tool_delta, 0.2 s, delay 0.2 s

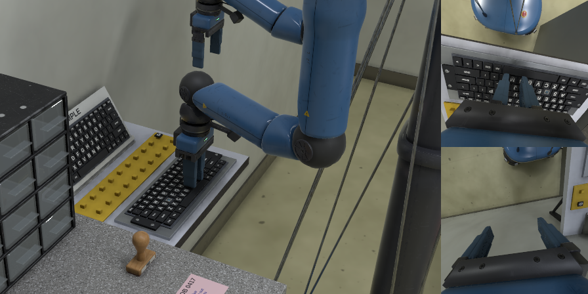R 5 806 1782, 0 100 0, -42 0 -91, 94. L -14 921 1375, 0 100 0, -41 0 -91, 25. Base. Camera 952, 3 52 85, 100 -5 0

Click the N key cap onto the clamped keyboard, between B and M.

R500500500 L500499506 B500500500
